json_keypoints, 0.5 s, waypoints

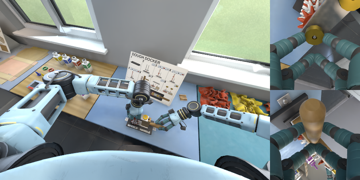R 288 -135 100, -27 78 -57, -74 21 64, 19, tips 19 -20 131, 19 16 131, -19 6 130, -19 -5 131. L 314 33 181, -7 20 -98, -93 -36 -1, 21, tips 18 17 130, 19 -20 130, -19 -5 130, -19 5 131. Base. Camera 125 4 705, 56 4 -83, 6 -100 0
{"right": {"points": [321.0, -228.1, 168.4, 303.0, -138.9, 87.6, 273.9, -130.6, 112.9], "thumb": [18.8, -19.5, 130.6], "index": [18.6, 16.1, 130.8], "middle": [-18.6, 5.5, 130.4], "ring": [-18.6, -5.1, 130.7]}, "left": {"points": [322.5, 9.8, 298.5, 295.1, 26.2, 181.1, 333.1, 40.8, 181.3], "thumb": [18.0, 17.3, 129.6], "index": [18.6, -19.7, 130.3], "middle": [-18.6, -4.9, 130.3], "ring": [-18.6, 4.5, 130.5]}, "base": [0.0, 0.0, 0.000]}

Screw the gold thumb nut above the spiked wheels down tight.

{"right": {"points": [320.8, -228.2, 168.3, 297.3, -137.5, 92.3, 279.3, -132.4, 107.9], "thumb": [18.8, -7.6, 126.7], "index": [20.6, -3.9, 121.8], "middle": [-18.6, -12.0, 121.3], "ring": [-18.6, 12.8, 120.7]}, "left": {"points": [320.1, 9.4, 299.3, 308.6, 34.6, 181.9, 333.5, 33.6, 181.9], "thumb": [18.2, -12.3, 113.1], "index": [18.6, 24.6, 99.3], "middle": [-18.6, 36.2, 92.5], "ring": [-18.6, -36.9, 91.7]}}
